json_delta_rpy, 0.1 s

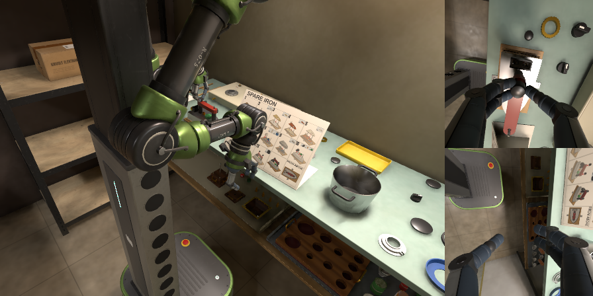R 161 -217 164, 31 1 -95, 95 4 31, 49, tips 0 -34 146, 12 32 147, -12 32 147. L 470 391 145, -1 0 -100, 100 9 -1, 15, tips 0 18 145, 12 -14 146, -12 -16 147. Base. Camera -364 -641 775, 57 58 -59, 73 -68 4

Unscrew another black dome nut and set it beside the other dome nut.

{"right": {"position": {"x": -0.3, "y": 0.0, "z": 0.1}}, "left": {"position": {"x": -0.5, "y": -0.4, "z": 0.4}, "rotation": {"roll": -0.2, "pitch": 0.2, "yaw": -6.1}, "grip": 0.13, "thumb": {"thumb_x": 0.0, "thumb_y": 2.5, "thumb_z": 0.2}, "index": {"index_x": 0.0, "index_y": -2.0, "index_z": 0.2}, "middle": {"middle_x": 0.0, "middle_y": -2.5, "middle_z": 0.2}}}
